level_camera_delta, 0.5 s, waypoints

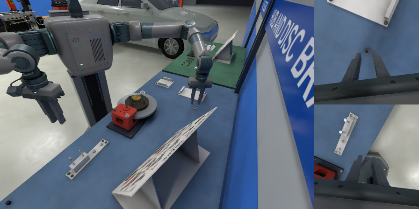R -402 429 430, 0 100 0, -99 0 15, 28. L 256 552 733, 0 100 0, 100 0 2, 33. Base. Camera 607, 1 62 79, 100 -2 0

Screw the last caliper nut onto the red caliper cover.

R500500500500500500500 L501540499500502500499 B500500500
